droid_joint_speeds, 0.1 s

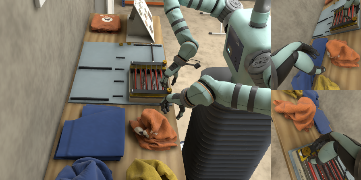R joints 107 37 -113 134 51 -73 136, 349 -11 107, 0 2 -100, 88 48 1, 33, tips 13 17 104, 20 62 105, 6 62 105. L joints 58 114 -54 127 128 -47 -2, 393 327 255, 0 -1 -100, -76 65 0, 35, tips 13 -15 105, 20 -62 106, 5 -63 106. Torso joints 258. Base. Camera 563 979 927, -4 -75 -66, -100 1 5

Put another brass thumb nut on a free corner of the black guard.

[-0.13, 0.67, -0.25, 0.07, -0.27, 0.19, -0.15, 0.59, 0.000, 0.000, 0.000, 0.000, 0.000, 0.000, 0.000, 0.000, 0.000, 0.00, -0.01, 0.01, -0.01, -0.01, -0.01, 0.01, 0.56, 0.000, 0.000, 0.000, 0.000, 0.000, 0.000, 0.000, 0.000, 0.000, -0.001, 0.000, 0.000, 0.00]
